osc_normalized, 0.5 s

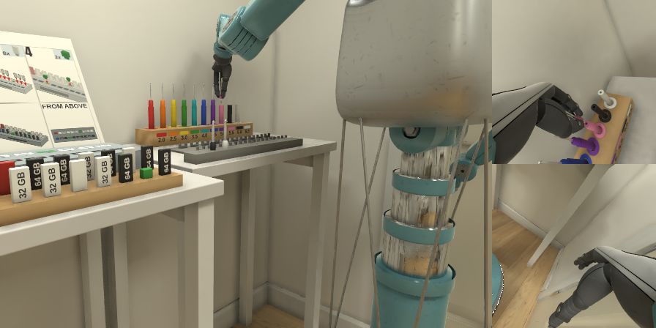R 151 -290 570, 1 0 -100, 100 1 1, 96, tips 15 -12 123, 21 106 124, 4 106 125. L 655 97 945, 2 -1 -100, -96 27 -2, 4, tips 15 -37 123, 23 -57 125, 6 -56 125. Base. Camera -417 802 962, 78 -59 -19, -60 -80 2

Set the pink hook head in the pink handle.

[0.000, 0.000, 0.000, 0.000, 0.000, 0.000, -1.00, 0.000, 0.000, 0.000, 0.000, 0.000, 0.000, 0.000, 0.000, 0.000, -0.002, 0.005, -0.068, 0.000, 0.000, 0.000, 1.00, 0.000, 0.000, 0.000, 0.000, 0.000, 0.000, 0.000, 0.000, 0.000, 0.000, 0.000, 0.000]
